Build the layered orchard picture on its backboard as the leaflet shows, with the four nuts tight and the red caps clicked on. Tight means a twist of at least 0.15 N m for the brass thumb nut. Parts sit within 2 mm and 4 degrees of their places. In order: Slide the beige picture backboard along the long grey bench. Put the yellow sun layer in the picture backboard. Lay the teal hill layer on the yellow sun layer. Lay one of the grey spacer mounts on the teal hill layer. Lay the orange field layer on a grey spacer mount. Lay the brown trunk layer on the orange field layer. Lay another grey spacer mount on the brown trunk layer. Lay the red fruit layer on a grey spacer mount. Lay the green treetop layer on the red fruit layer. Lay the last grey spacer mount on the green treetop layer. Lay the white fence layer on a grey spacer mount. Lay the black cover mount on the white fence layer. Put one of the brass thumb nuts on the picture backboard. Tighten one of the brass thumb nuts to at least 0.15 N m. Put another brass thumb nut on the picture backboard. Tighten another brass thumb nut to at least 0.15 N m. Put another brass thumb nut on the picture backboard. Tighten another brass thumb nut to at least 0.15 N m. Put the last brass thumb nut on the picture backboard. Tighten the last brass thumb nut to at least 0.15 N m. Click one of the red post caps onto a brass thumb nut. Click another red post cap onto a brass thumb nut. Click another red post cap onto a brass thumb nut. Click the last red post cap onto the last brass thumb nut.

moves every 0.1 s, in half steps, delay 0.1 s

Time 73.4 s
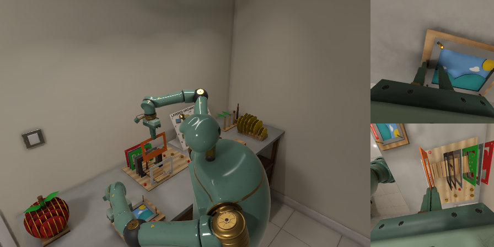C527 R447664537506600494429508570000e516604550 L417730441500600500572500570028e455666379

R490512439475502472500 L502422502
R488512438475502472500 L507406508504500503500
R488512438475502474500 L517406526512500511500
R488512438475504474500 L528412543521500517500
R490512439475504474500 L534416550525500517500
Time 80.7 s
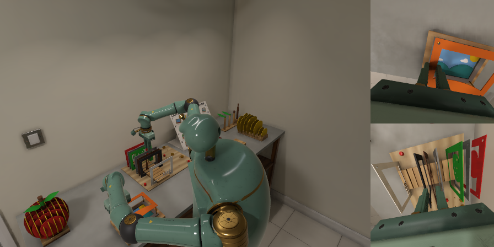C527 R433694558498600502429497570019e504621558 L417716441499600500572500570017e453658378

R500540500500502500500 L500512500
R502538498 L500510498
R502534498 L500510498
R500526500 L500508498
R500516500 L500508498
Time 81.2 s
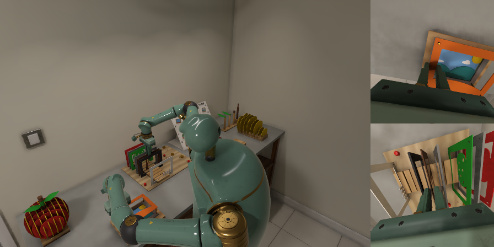C527 R433704558498600502429497571013e503626560 L416719441500600500572500570017e453660378

R500508500 L500510500
hold
hold
hold
R502498498500500500488
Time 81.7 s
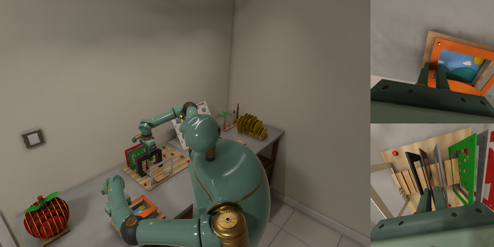C527 R433706558498600502429497571013e502627560 L416721441500600500572500570017e453661378

hold
hold
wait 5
R500478498 L500512498
R502456498 L500524498
R502436498e514474493 L500528498
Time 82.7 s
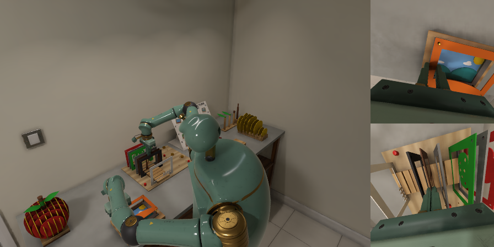C527 R433703557498600502429497571000e503624559 L416723441500600500572500570017e454662378

R502422498 L500526498
R503408496 L500524500
R503398496 L500520500500500502511
R503394496 L500512498
R502398492498500500500
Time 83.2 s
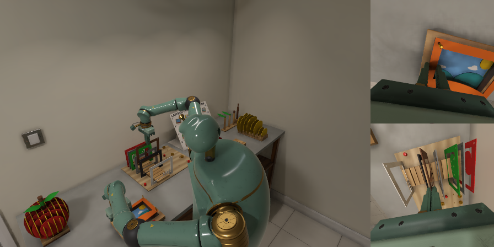C527 R434682557498600502429497571000e506615556 L416729441500600500572500570027e454666379

R504422470492500490500
R507450448483500482500 L502494500
R506482432478502477500 L500476500
R506504424475502474500 L500450500
R506512422473502472500 L503424505502500500500
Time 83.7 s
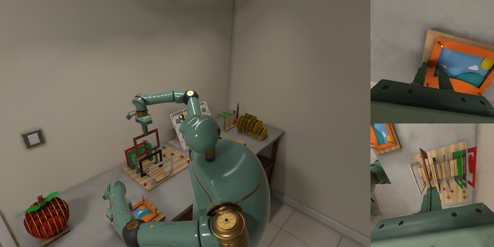C527 R435664544512599490431516571000e499606550 L416726441499600500572500570028e453663378

R507512420473502472500 L508408512505500503500
R506512422475502474500 L519408528512500511500
R508512422475502474500 L530414543519500516500
R508512422473504472500 L534416550525500517500
R506510422473504472500 L536416554527500518500
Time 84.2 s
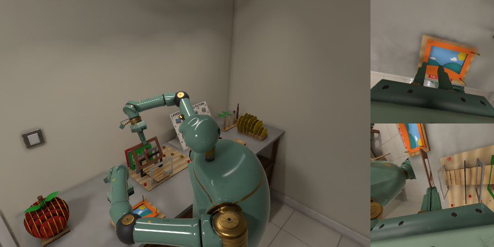C527 R436667523536587467440549564000e486608547 L421702448489599512572499570028e451651373

R504510421475502474500 L536418554527500518500
R506508422475502474500 L536418554526500520500
R506508424473504474500 L536418554526500520500
R503508427475504474500 L532424550525500517500
R503506439480504479500 L525442538518500512500e502488509
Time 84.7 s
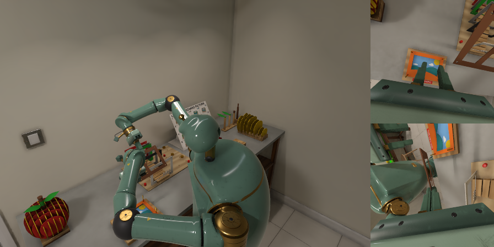C527 R438670501555565448458576550000e473612543 L431680463472589536572495569028e451642372

R503506456485504485500 L515462524512500509500
R503504476489502492500 L510480512
R502502490
L502498500502500500500
hold
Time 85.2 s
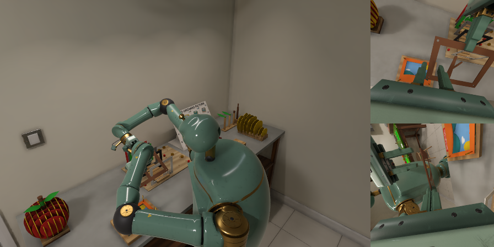C527 R438671493561554441466584542000e470614541 L434672468467584542572494569028e452642373

hold
hold
L495510505
L491520512500500502500
L491524514
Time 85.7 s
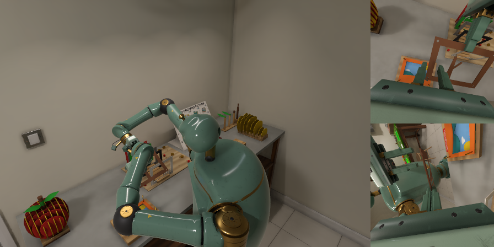C527 R438671493560554441466584542000e470614541 L433673468467584543572494569028e451642374

L491522512
L492516509
L496512507
L499508504
hold
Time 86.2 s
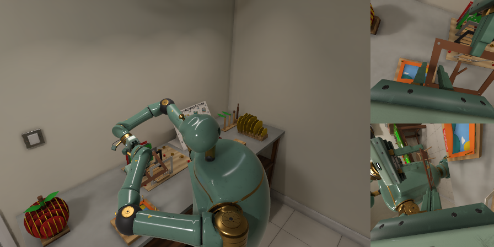C527 R438671493560554441466584542000e470614541 L431679471466584543572494569028e452646377

hold
L500498498500500500472
hold
hold
L502500500
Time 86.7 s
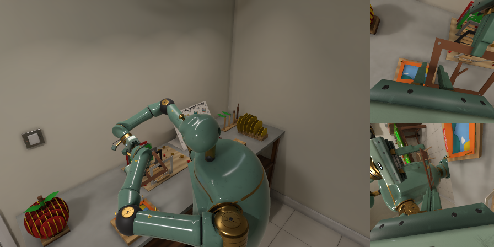C527 R438671493560554441466584542000e470614541 L431679471466584543572494569028e452646377

hold
hold
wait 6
R500498500500500500518
hold
hold
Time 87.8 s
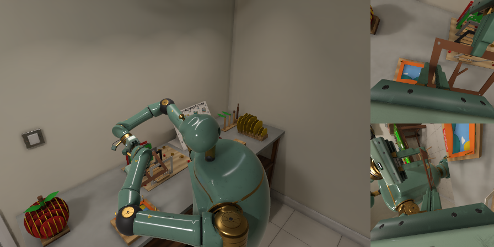C527 R438671493560554441466584542019e470614541 L431679471466584543572494569017e452647377

hold
R500496502
R487486514
R473476531502500500500 L498500498
R465482558507500508500 L492516482493500494500
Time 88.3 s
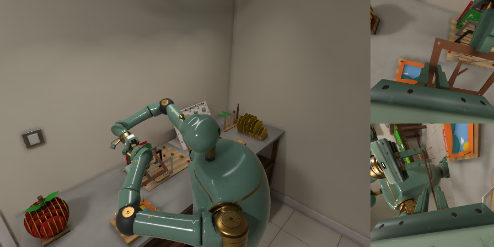C527 R435668496560554441466584543019e469614540 L431679471466584542572494569017e452647377

R465494580513498515500 L483534462484500488500
R471508590520498521500 L476546448477500483500
R478520594526498524500 L472554439474500478500
R482524596525498526500 L471556435472500478500
R480526596525498528500 L471556435472500478500
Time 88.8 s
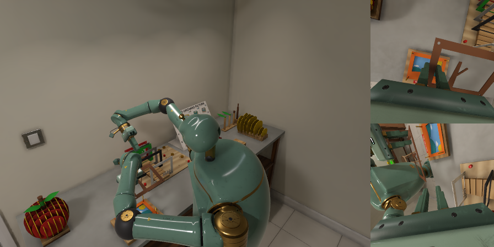C527 R427670518550572452453569555019e470613540 L425691459479594526572497569017e451648374

R479526598527496526500 L471558435472500478500
R479524598527496526500 L473558435472500480500
R479524598525498528500 L477566446477500483500
R479522598525498528500 L483572462482500488500
R479522598527498526500 L492560480
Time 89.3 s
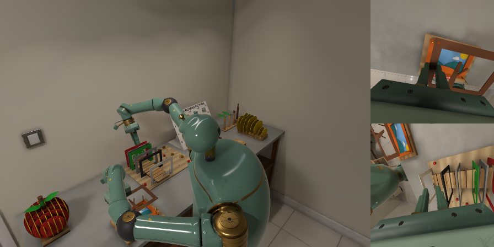C527 R420677547528592473436539567019e475615545 L417711442499600501572500570017e452655377

R479522598527498526500e524522523 L499538494
R479522598527498528500e523524525 L500518498500500500500
R477524597525498528500 L500506500
R480540584522498523500 L502500500
R486556565519498518500
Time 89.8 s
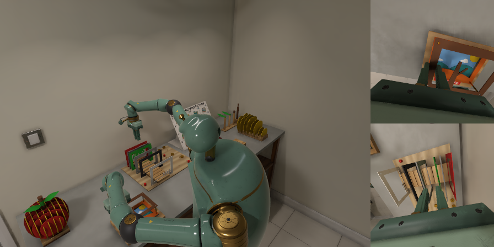C527 R415685572505600495430507571019e479621551 L416716441500600500572500569017e453658378

R492550537512500511500
R498536512
R498520500
R500508498
hold
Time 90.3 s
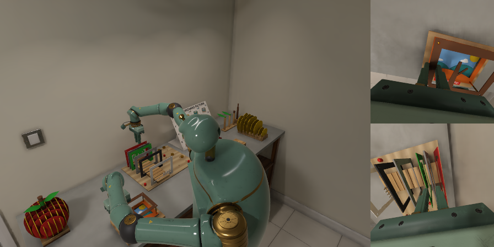C527 R413693577501600500429501571019e480625552 L416716441500600500572500570017e453658378

hold
hold
R500516500500500502494 L500504498
R500534500 L502510498
R500540502502500500500 L502510500
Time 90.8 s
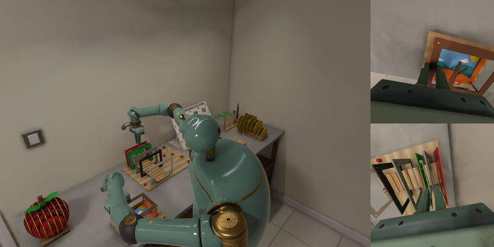C527 R413696577500600500429500571013e480626553 L416717441500600500572500570017e453658378

R500540502 L502508500
R500534500 L502508498
R500526498 L502508498
R502516500 L500508498
R502506500500500502488 L500508500
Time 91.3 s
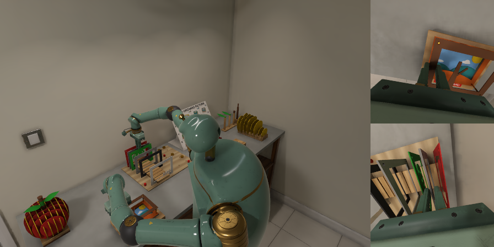C527 R413706577500600500429500571013e478630553 L417720441500600500572500570017e453660378

R502500498
hold
L500498498502500500500
hold
hold
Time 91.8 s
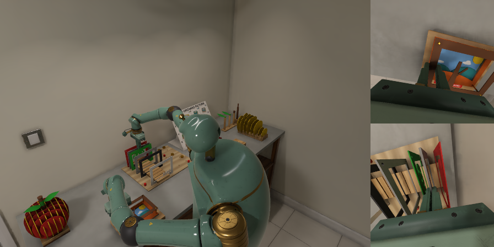C527 R413706577499600500429499571003e479631553 L417721441499600501572500570017e453661378

hold
R502478498 L502510500
R502456498 L502522500
R500436498 L502526500
R500420498 L502526498
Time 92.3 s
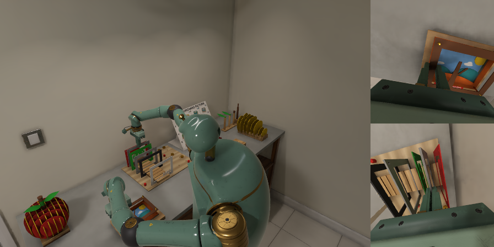C527 R413698577499600500429499571003e481627553 L417725441500600501572500569017e454663378

R500406498e504464491 L500524498
R502396498e499458485 L500520500500500500511
R502392498e494452478 L502512500
R504396493498500498500e489454475
R512420464492500490500e487460475
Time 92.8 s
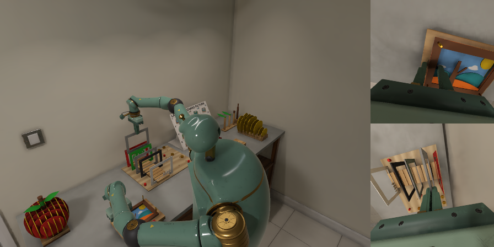C527 R414670577499600500430500571003e481615549 L417729441500600501572500569028e454666379

R521450429483500482500e488468479 L500494500
R528482406479500475500 L500474500
R532504396475502472500 L502450500
R533512390473502472500 L504426503502500502500
R533512390473502472500 L508410510505500505500
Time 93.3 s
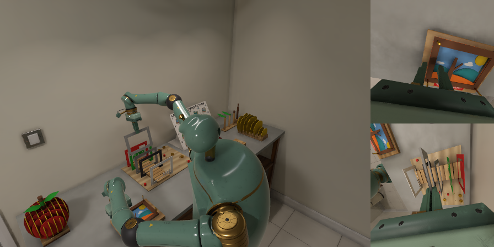C527 R421666552521596481433528569003e480609545 L417719441499600501572500570028e453660377

R533510390473502472500 L519408528512500509500
R533510390473502472500 L527414545521500515500
R533510390473502472500 L534418552525500519500
R531508390473502472500 L536418554525500519500
R531508390473502472500e485524505 L535418556527500518500
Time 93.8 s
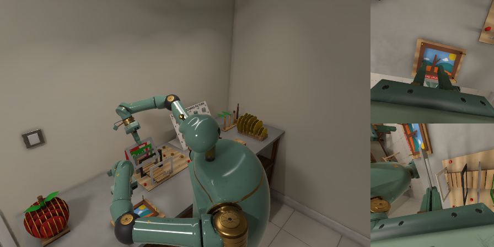C527 R429668522544580460446559560003e476610543 L424695453484597520572498569028e451649372

R531508392473504474500e484528507 L533418556527500518500
R530508394473504474500 L534420552525500519500
R529506400475504474500 L533426548525500519500
R522504423480504479500 L525444536519500514500
R515502450486502487500 L515464524511500506500
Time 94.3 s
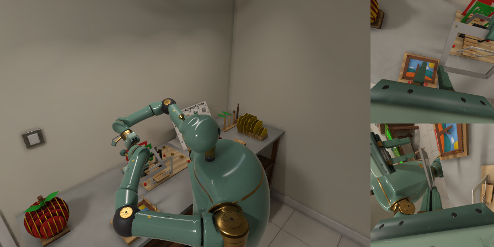C527 R437670496559558443464582545003e471616543 L433675466468586540573495569028e451642373

R507502475491502494500 L507480514505500503500
R504500491 L503492505
R503500496
hold
hold
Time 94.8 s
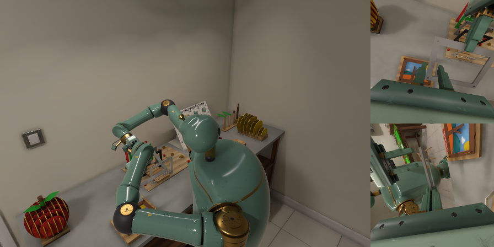C527 R438671493560554441467584542003e471617543 L434673468467584542573494569028e452641374

hold
L496510507
L491520512
L489522514
L491520512502500502500
L494518509
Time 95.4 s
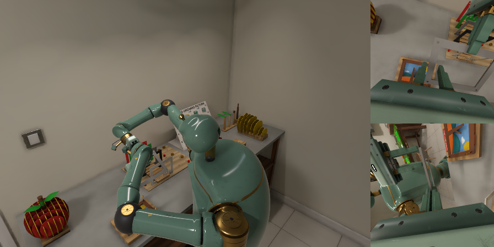C527 R438671493560554441467584542003e471617543 L432676470467585542573494569028e452643376

L495514505
L497506504
hold
hold
L502498500500500500472
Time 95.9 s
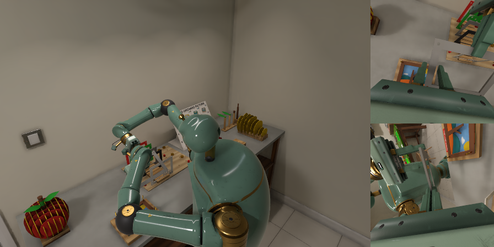C527 R438671493560554441467584542003e471617543 L430679472466584542573495568028e452646377

hold
hold
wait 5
R500500498500500500516 L502500500500500500500
hold
hold
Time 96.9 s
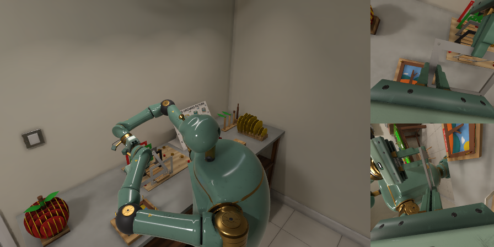C527 R438671493560554441467584542003e470617543 L430679472466584542572495569017e452645377

L502498500
hold
R502498500
R499496504
R487486516
R471476533502500500500 L499502496498500500500
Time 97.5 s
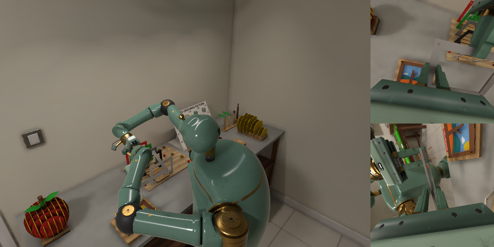C527 R437670493560554441467584542019e470616543 L431679472466584542573495569017e452645377

R463480558507500508500 L492516480493500494500
R461492580513498515500 L483532462486500487500
R466508593520498521500 L478546448477500483500
R473520601526498524500 L474554439474500480500
R476524603525496526500 L471556435472500478500
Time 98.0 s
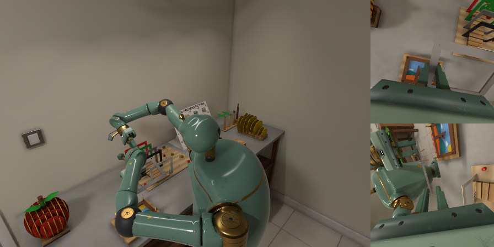C527 R428668510554564446459576550019e468615541 L427686464473591533572496569017e451646375

R474524603525496528500 L471558433472500478500
R472526603527498528500 L471556433472500478500
R474526605527498526500 L473558435472500480500
R474524605527496526500 L479566446477500485500
R474522605527498528500 L485572462484500488500
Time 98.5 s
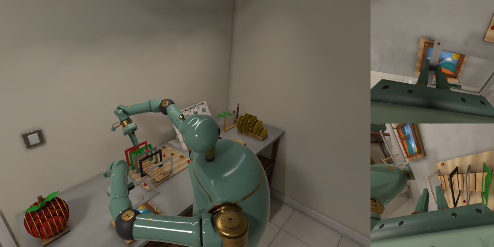C527 R420675539536586465441550563019e470616542 L419702446494599508572499569017e452650375

R472522604527498528500 L492558480491500494500
R472522604527498528500 L499538494
R474522605527498528500 L500520498
R474524603525498526500
R475538589522498523500 L500500500
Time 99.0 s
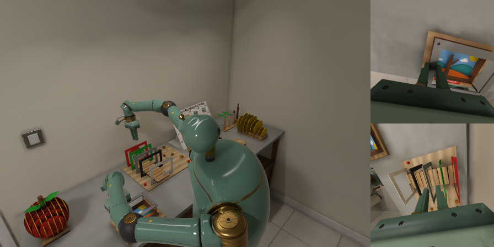C527 R412682570511599489431515571019e472622546 L417716441499600500572501569017e452657378

R482554568519498518500
R490552539512500511500
R497538514
R500518502
R500506500
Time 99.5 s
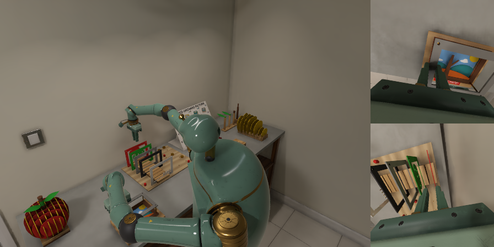C527 R409693582501600500429501571019e472628548 L416716441499600500572501569017e452657378

hold
hold
hold
R500516500500500500508 L502504498
R500534500 L502508498
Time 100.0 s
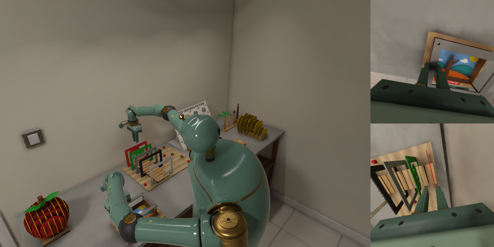C527 R408695582500600500429500571027e471628549 L417717441499600500572501569017e452658378

R500540500 L500510500
R500538500 L500508500
R502534498 L502508500
R502528498 L502508500
R500516500 L500508500
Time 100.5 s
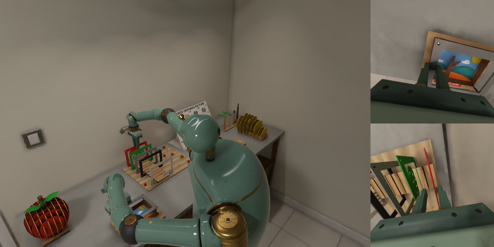C527 R408705582501600500429500571027e470632549 L417719441499600500572501569017e453659378

L500506500
hold
L502500498
R502500500500498502474
hold
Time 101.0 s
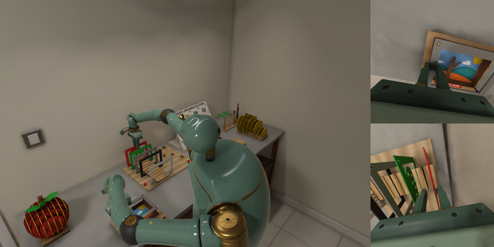C527 R408706582500600500429500570015e470633549 L417720441499600500572501569017e453660378

R500498498500500500500
R500498498
hold
hold
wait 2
R502478500e509496504 L500510500
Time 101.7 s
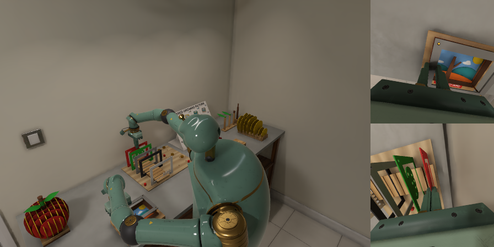C527 R408706582500600500429500570000e470633549 L417720441499600500572501569017e453660378

R502454500 L500522500
R503434496 L502524500
R506420493 L502524498
R508406491 L502522498
R508394491 L500518500500500500511
